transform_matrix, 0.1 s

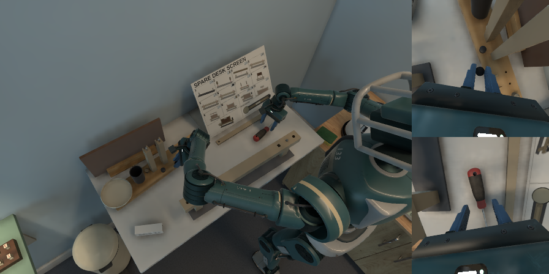R 483 -84 63, -3 19 -98, 98 17 1, 52. L 540 388 98, 22 45 -87, 90 -44 1, 20. Base. Camera 22 588 1220, 42 -29 -86, -56 -83 0
right matrix: -0.172 0.985 -0.026 0.483 0.967 0.174 0.187 -0.084 0.189 0.007 -0.982 0.063; gripper: 0.052
left matrix: 0.376 0.899 0.224 0.540 0.780 -0.437 0.448 0.388 0.501 0.006 -0.866 0.098; gripper: 0.020
base: 0.000 0.000 0.000

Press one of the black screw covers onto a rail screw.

right matrix: -0.172 0.985 -0.025 0.483 0.967 0.173 0.186 -0.084 0.188 0.008 -0.982 0.063
left matrix: 0.332 0.924 0.189 0.496 0.800 -0.382 0.463 0.392 0.500 -0.002 -0.866 0.120; gripper: 0.000
